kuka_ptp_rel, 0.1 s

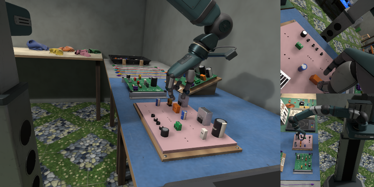R joints 100 77 44 89 169, -52 -563 872, 9 -12 -99, 3 99 -12, 9, tips 15 29 124, 15 64 125, 7 43 74. Torso joints 725. Base. Camera -501 -308 1044, 91 -25 -33, -24 -97 8

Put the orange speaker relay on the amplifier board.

PTP_REL {A1 0.02, A2 1.42, A3 -1.26, A4 -0.16, A5 -0.01}
